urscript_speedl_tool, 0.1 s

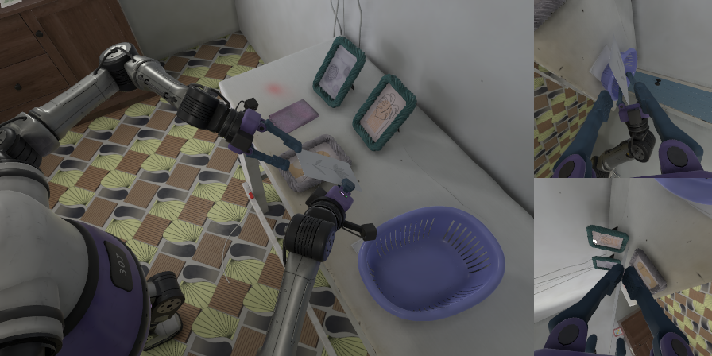R 92 677 437, 40 50 77, -55 80 -23, 1. L -23 618 491, 83 50 -25, 55 -80 23, 36. Camera 865, -9 81 57, 99 11 0

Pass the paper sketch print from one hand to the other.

speedl(in_tool([0.000, 0.000, 0.000, 0.00, 0.00, 0.00]), a=5) # right
rq_move(255) # right
speedl(in_tool([-0.003, -0.006, 0.078, 0.00, 0.00, 0.00]), a=5) # left
rq_move(189) # left
